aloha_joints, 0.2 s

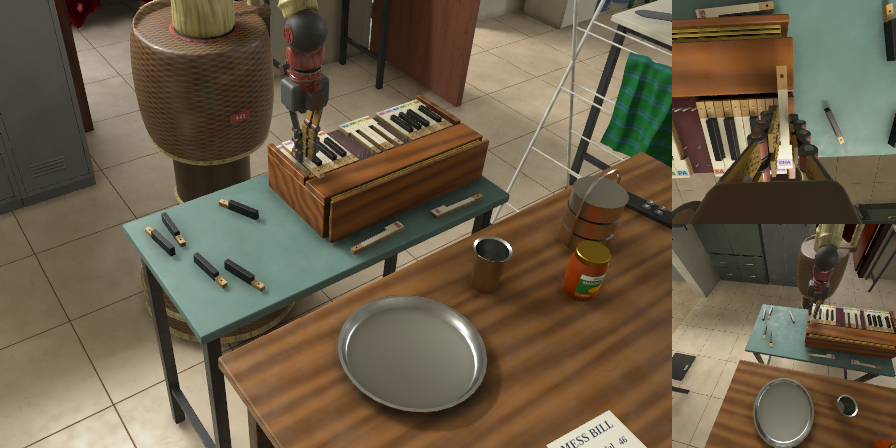R joints 4 15 36 95 -1 33 -2, 557 -34 168, 1 -1 -100, -1 -100 1, 11. Torso joints 255. Base. Camera 1565 -721 975, -61 47 -64, 59 81 4
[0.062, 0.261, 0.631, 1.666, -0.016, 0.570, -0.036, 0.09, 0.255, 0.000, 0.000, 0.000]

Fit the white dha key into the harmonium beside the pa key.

[-0.052, 0.231, 0.644, 1.703, -0.001, 0.551, 0.066, 0.00, 0.255, 0.000, 0.000, 0.000]
